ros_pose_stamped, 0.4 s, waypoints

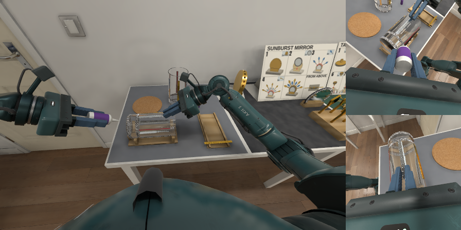R 448 -35 133, 7 82 -57, 100 -7 3, 9. L 382 165 201, 31 -69 -65, -91 -41 0, 31. Base. Head -8 45. Camera 110 -11 464, 70 -10 -71, -14 -99 0
right_pose: {position: {x: 0.4477, y: -0.0351, z: 0.1333}, orientation: {x: -0.643, y: -0.609, z: -0.347, w: 0.308}}
right_gripper: {position: 0.0086}
left_pose: {position: {x: 0.3823, y: 0.1654, z: 0.2009}, orientation: {x: 0.763, y: -0.493, z: 0.351, w: 0.228}}
left_gripper: {position: 0.0309}
base: {forward: 0.0000, left: 0.0000, turn_left: 0.000}
head: {pan: -0.141, tilt: 0.788}

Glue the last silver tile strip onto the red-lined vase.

right_pose: {position: {x: 0.4477, y: -0.0351, z: 0.1313}, orientation: {x: -0.643, y: -0.609, z: -0.348, w: 0.309}}
right_gripper: {position: 0.0196}
left_pose: {position: {x: 0.3817, y: 0.1663, z: 0.2005}, orientation: {x: 0.764, y: -0.491, z: 0.352, w: 0.229}}
left_gripper: {position: 0.0256}
head: {pan: -0.128, tilt: 0.774}
